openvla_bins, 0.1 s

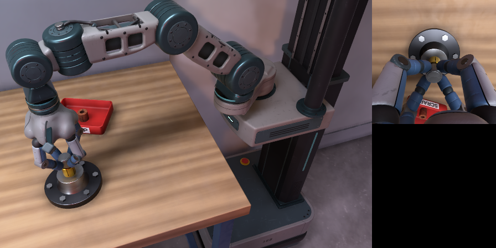R -284 80 792, 0 73 69, -88 -33 34, 21, tips 0 -20 156, 19 0 156, 0 20 156, -20 0 156. Base. Camera 704, 0 -73 -68

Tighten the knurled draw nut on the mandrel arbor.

128 128 128 128 157 155 10 128 128 128 128 128 128 128 128 128 128 128 128 128 128 128
